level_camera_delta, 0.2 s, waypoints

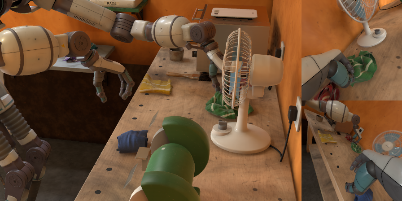R -128 622 1398, 7 100 4, 91 -8 41, 50, tips 22 23 153, 30 93 155, 6 93 154. L 294 704 1641, 0 100 0, -75 0 66, 0, tips 22 -52 150, 29 -69 153, 6 -71 153. Base. Camera 1614, 0 42 91, 100 -1 0

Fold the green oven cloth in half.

R500500500500500500499t500500500i500500500m500500500 L493483504500500500501t500497499i500502499m500501500 B500500500
